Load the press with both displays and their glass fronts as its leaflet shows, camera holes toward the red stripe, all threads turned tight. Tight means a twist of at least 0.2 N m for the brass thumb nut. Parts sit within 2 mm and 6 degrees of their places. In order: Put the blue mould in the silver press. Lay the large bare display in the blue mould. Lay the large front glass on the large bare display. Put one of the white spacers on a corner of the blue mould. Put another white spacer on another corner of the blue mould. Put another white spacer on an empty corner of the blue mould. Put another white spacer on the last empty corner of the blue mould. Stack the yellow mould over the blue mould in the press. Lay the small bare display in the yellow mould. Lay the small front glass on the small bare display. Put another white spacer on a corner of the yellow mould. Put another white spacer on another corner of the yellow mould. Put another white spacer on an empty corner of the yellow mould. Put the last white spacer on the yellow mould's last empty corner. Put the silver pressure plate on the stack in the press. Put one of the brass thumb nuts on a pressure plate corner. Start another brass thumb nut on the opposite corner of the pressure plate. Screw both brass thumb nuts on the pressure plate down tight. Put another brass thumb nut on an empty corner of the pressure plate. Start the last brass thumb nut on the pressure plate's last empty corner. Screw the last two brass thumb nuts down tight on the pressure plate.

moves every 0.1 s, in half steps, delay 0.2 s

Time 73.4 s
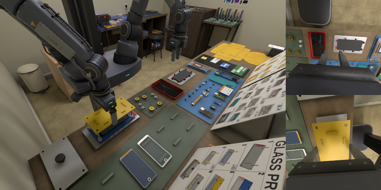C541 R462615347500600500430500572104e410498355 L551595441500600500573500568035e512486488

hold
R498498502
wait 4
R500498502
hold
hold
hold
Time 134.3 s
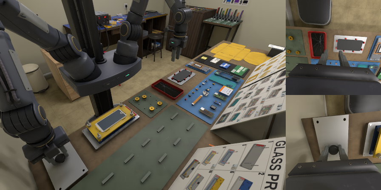C541 R425629308500600500571500570031e403506347 L551595441500600500573500568035e512486488

hold
R500488500
R500474502
R505450506498496500500
R510432513500488500500
R521420524500476500500
R532422535500464500500
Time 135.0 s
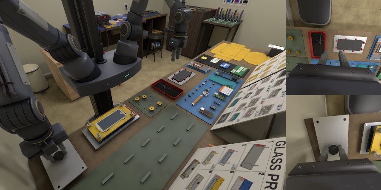C541 R425621309500600500569500573031e402501352 L551595441500600500573500568035e512486488

R544436547500450500500
R553454558500438500500
R562474567500430500500
R567488573500424500500
R567496575500424500500
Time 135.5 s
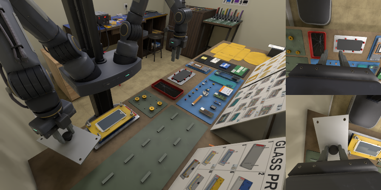C541 R436608319500600500535500594031e400494361 L551595441500600500573500568035e512486488

R567496575500422498500
R567496573500424498500
R564498571500426500500
R558502564500434500500
R549508557502442500500
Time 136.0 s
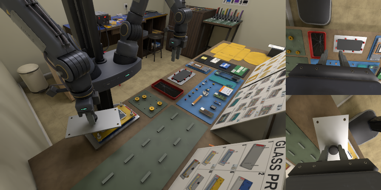C541 R453607338500600499467501595031e403493363 L551595441500600500573500568035e512486488

R537510542502456498500
R526512531500468500500
R514510519500482500500
R507510509500492500500
R502504504500498498500
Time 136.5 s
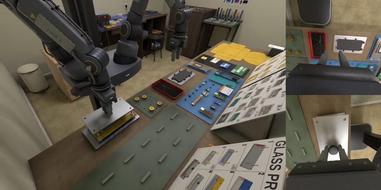C541 R464611349499600500431500572031e411495359 L551595441500600500573500568035e512486488

hold
R498498500
hold
hold
hold
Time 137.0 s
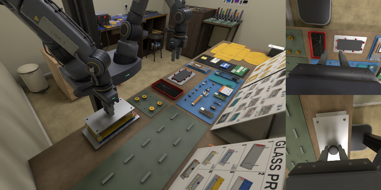C541 R464612350500600500430500571031e412496358 L551595441500600500573500568035e512486488

R498498504
R499502506
R498508504
R498512502
R498508502
hold
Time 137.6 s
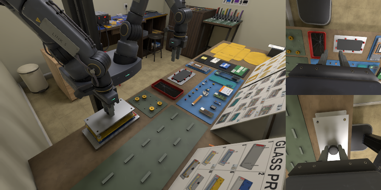C541 R464614350500600500430500571031e413496357 L551595442500600500573500568035e512486488

hold
hold
R498514502
R498528502
R498522502
R498508504
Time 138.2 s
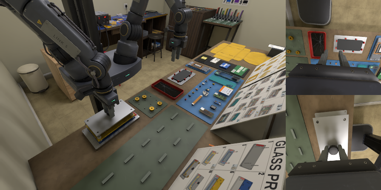C541 R464616350500600499430501571031e414497356 L551595442500600500573500568035e512486488

hold
hold
R498502500
R498502496
R497502494
hold
